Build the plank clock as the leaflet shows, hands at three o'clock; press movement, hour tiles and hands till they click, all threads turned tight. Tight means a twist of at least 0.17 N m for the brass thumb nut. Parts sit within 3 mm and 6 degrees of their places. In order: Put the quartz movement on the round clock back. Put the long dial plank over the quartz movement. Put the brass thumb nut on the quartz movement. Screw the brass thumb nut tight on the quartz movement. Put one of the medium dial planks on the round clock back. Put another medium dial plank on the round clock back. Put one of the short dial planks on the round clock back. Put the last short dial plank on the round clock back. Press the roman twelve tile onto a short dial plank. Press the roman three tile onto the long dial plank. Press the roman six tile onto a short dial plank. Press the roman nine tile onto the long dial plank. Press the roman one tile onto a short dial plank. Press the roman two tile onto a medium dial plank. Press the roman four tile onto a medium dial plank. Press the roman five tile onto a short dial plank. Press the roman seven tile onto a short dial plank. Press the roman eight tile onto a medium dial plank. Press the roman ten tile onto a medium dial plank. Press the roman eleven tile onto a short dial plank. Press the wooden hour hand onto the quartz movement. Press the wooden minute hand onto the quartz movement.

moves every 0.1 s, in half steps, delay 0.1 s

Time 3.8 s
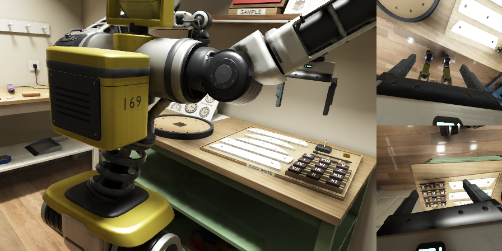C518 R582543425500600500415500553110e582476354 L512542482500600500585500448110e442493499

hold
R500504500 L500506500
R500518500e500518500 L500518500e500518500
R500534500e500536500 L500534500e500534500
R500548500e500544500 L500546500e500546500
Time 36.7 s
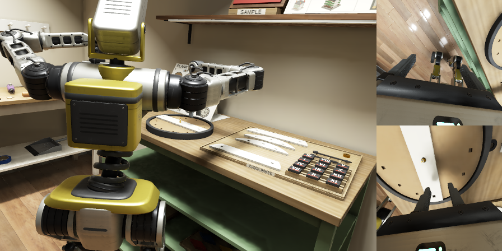C518 R523585546505600496562500578042e568532492 L413563525500600500600500500110e347519498

R610500459492488490500
R610498461494488491500
R610500461494488491500
R608500460494490491500
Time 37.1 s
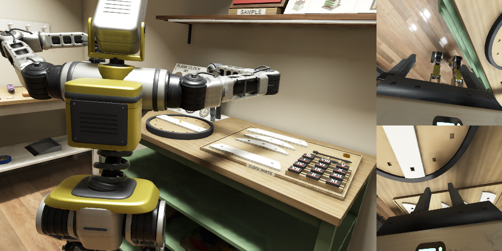C518 R549585536513599491554500584042e576534478 L413563525500600500600500500110e347519498

R608500460494490489500
R610498461494488489500
R610498461494488489500
R608500460494488491500
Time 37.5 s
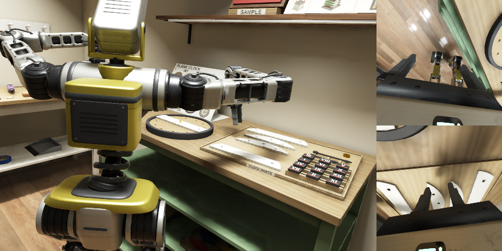C518 R573585528522597489547500588042e581537465 L413563525500600500600500500110e347519498

R608500460494488491500
R610500461496488489500
R610498461496488489500
R610498461496488489500
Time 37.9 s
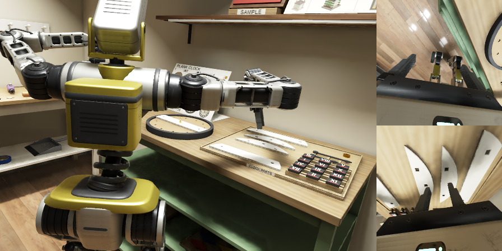C518 R596585519529595488539500592042e583539454 L413563525500600500600500500110e347519498

R610498461496488489500
R610500461496488489500
R608500460496488487500
R607498462496488487500
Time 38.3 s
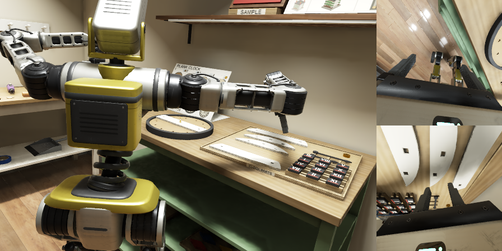C518 R617585512536592488532500595042e583541447 L413563525500600500600500500110e347519498

R609498462496488489500e500508488
R609498462498488489500e499508494
R609498462498488487500e500504498
R607498464498488487500
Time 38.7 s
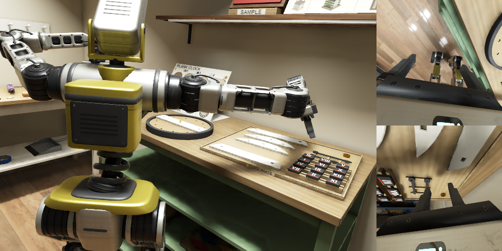C518 R643585502545588489522500597042e583542445 L413563525500600500600500500110e347520498

R600500467498490489500
R583510474500492490500
R560520483500492492500
R534524492
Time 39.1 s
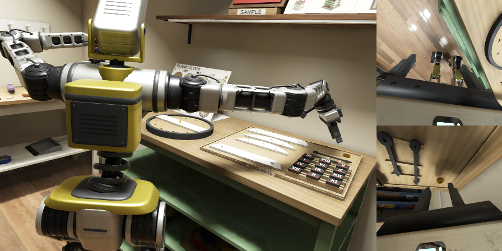C518 R662587496552585491516501599042e583542449 L413563525500600500600500500110e347520498

R512522500
R502512502
R500504502
hold
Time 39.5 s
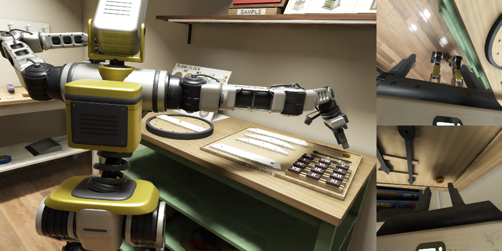C518 R663590496552585492515500599042e583542449 L413563525500600500600500500110e347520498

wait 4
R500500502
hold
hold
hold
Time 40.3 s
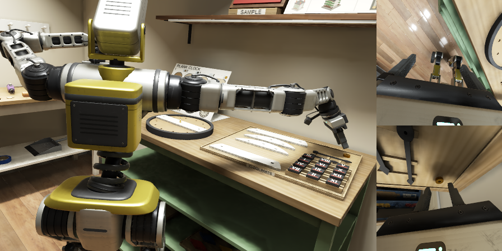C518 R663590496552585492515500599042e583542450 L413563525500600500600500500110e347520498

R504508499
R508516500
R514526501
R520532500
R523532498
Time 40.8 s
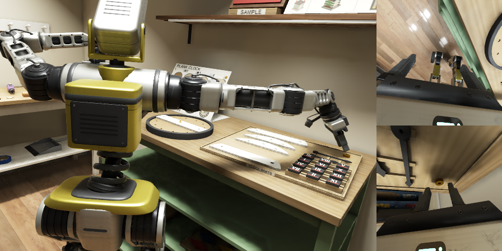C518 R665594496552585492515500599042e583542454 L413563525500600500600500500110e347520498

R519528498
R513522498
R508514500
R504506499
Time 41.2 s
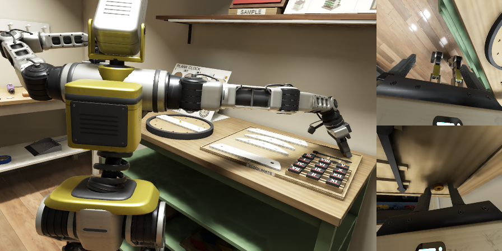C518 R669600495552585492515500599042e582543459 L413563525500600500600500500110e347520498

hold
hold
R502504500500500500500
R502504500500500500460
R502504498500500500460
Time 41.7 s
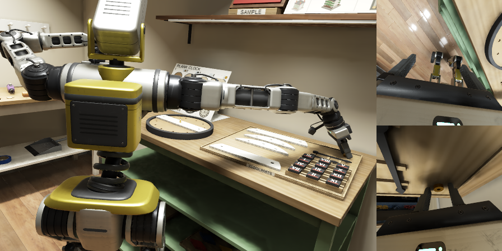C518 R669600495552585492515500599037e582543459 L413563525500600500600500500110e347520498

R500504500500500500463
hold
hold
hold
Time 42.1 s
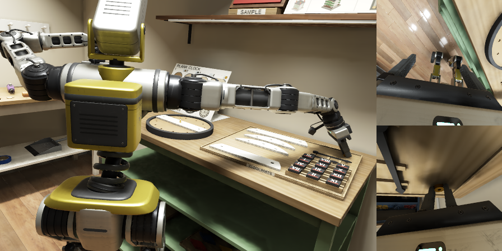C518 R669600495553585492515500599022e582543459 L413563525500600500600500500110e347520498

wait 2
R500490500
R498474500
R487448504500498500500
R471430511500494500500
R445442522500488500500
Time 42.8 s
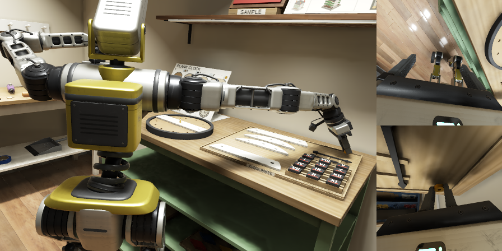C518 R667592496552585493514500599022e583541453 L413563525500600500600500500110e347520498

R418468531500484500500
R403486536500480500500
R397496537500478500500
R395500538500478502500e495508462
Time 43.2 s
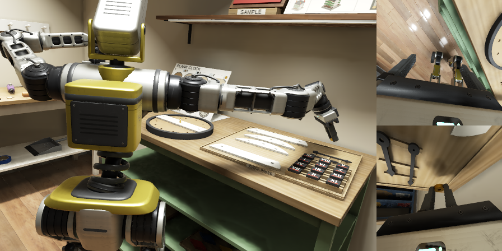C518 R647585504554584501499500600022e583542440 L413563525500600500600500500110e347520498

R395502538500478502500e495508475
R395502538500478502500e497506483
R393502538500480502500e499502494
R393504538500480502500
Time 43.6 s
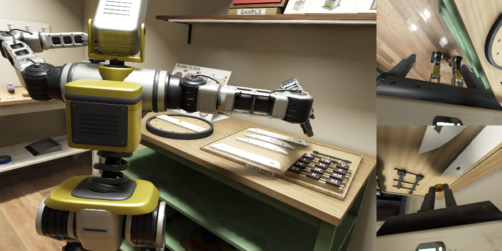C518 R628585511553584509485500599022e582544436 L413563525500600500600500500110e347520498

R392504540500478502500
R392502540500478502500
R395502538500478502500
R395502538500478500500
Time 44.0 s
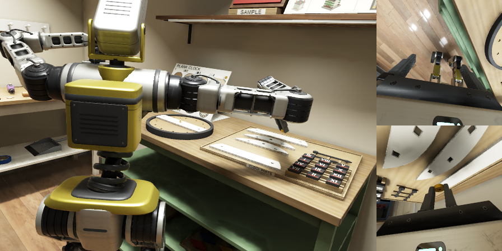C518 R605585519551585517470499595022e583543439 L413563525500600500600500500110e347520498

R395502538498478500500
R394502540500478502500
R395502538500478502500
R395500538500478500500
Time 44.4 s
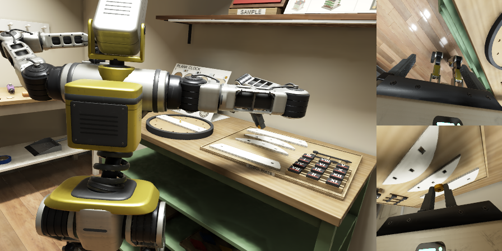C518 R582585527547585524454500589022e583541448 L413563525500600500600500500110e347520498

R395500538500478500500
R395500538500478500500e490488573 Le500500500
R395500536500478502500
R395498538500478502500
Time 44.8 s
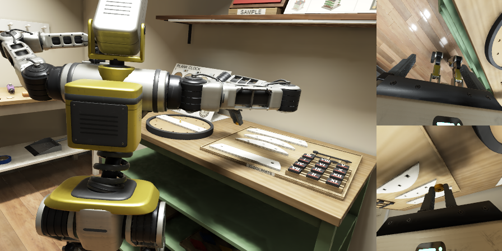C518 R557585536542585533439500579022e581539464 L413563525500600500600500500110e347520498

R395502538500478500500
R395500538500478500500
R395500536500478500500
R395500536500478502500e454488581
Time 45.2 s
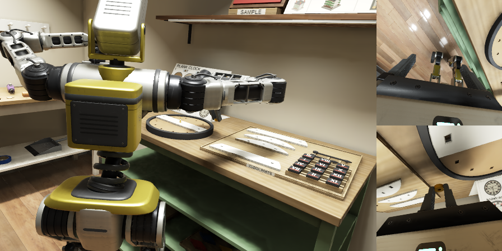C518 R534585544537585539427500568022e574538483 L413563525500600500600500500110e347520498

R395500538500480502500e448490579
R397500537500480500500e440488576
R402502534500480500500e440494568
R415498530502482500500
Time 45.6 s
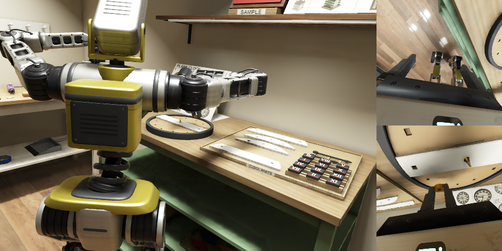C518 R512585552531585543418501557022e561535499 L413563525500600500600500500110e347520498

R432500523502486500500
R456506516500490500500
R478510508500494502500
R493508503
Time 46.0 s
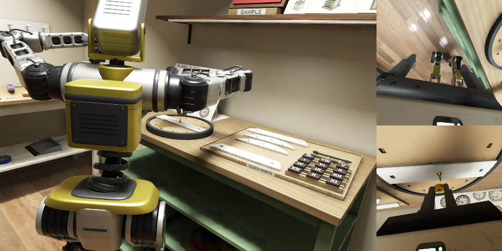C518 R501586556527585546414501550022e554536506 L413564525500600500600500500110e347519498

hold
hold
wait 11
R498506498
R497516495
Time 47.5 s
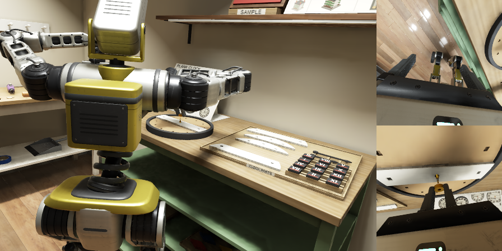C518 R501587556526585546413500550022e554536505 L413563525500600500600500500110e347519498

R497524495
R500526498
R500524500
R500518500
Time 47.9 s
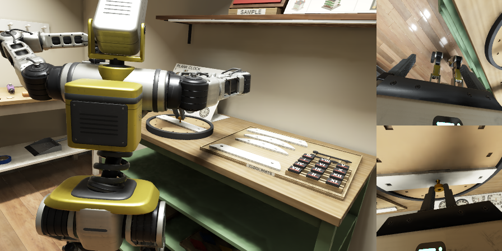C518 R501592555526585546413500550022e554539506 L413563525500600500600500500110e347519498

hold
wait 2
R500512502
hold
hold
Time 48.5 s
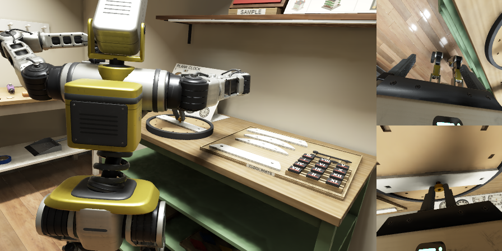C518 R501592555527584547414500550022e554539506 L413563525500600500600500500110e347519498

hold
hold
R498512500
hold
hold
R500512498
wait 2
R502512498
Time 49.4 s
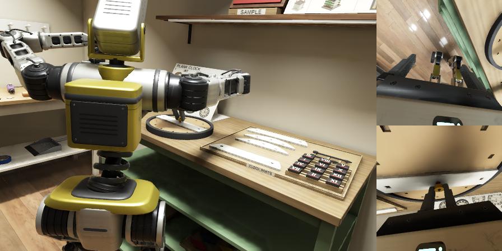C518 R501592555527584547413499550022e554539506 L413563525500600500600500500110e347519498

hold
R504508503
hold
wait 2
R502502502
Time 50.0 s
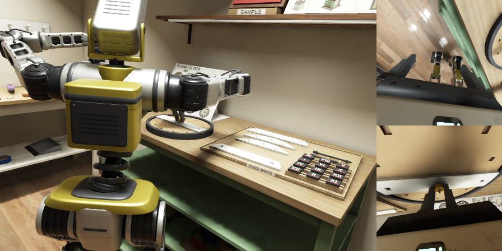C518 R501593555526585546413500550022e554539506 L413563525500600500600500500110e347519498

hold
hold
R502504502500500500513
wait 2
R500498500
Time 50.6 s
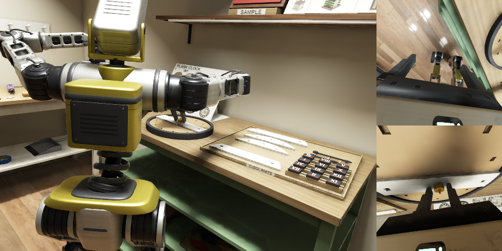C518 R501594555526585546413500550035e554539506 L413563525500600500600500500110e347519498

R500498500498500500500
R500500500493500503500
R500502500486500507500
R500504500479500512500
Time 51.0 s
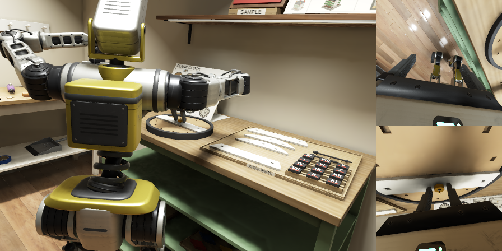C518 R501594555524588542413500550035e554539506 L413563525500600500600500500110e347519498

R500502500472500517500
R498502500468500518500
R500502498468500518500
R500502498468500518500
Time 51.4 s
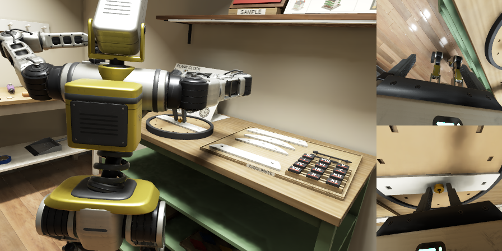C518 R501594555514596524413500550035e555540505 L413563525500600500600500500110e347519498

R500502500472500517500
R498500500477500516500
R498500498482500511500
R498500500489500506500
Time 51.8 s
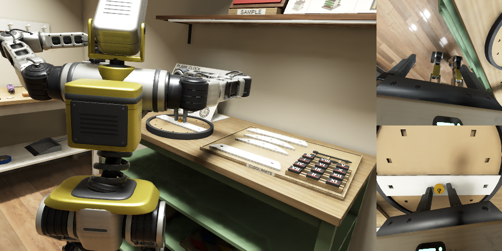C518 R501594555502600504413500550035e554541506 L413563525500600500600500500110e347519498

R500500500493500503500
R500500500498500502500
hold
hold
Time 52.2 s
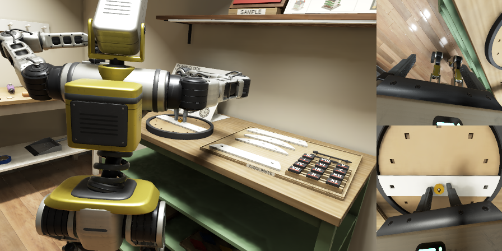C518 R500594555500600500413500550035e554541506 L413563525500600500600500500110e347519498

R502500500
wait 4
R500500498500496500500
R500498498500474500500
R500498500500450500500
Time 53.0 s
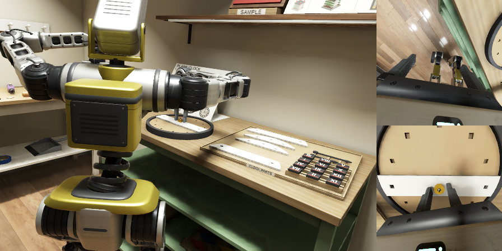C518 R501594554500600500412500547035e554541506 L413563525500600500600500500110e347519498

R500500500500428500500
R500502500500414500500
R500500500500406500500
R500500500500408500500
